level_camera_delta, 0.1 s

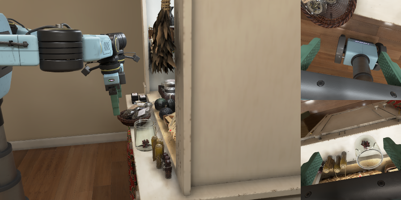R -131 317 930, 7 100 2, -13 -1 99, 109. L -147 328 1155, -1 100 0, 13 0 -99, 102. Camera 485, -1 31 95, 100 4 0

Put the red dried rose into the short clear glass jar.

R495500498500500501501 L500500500
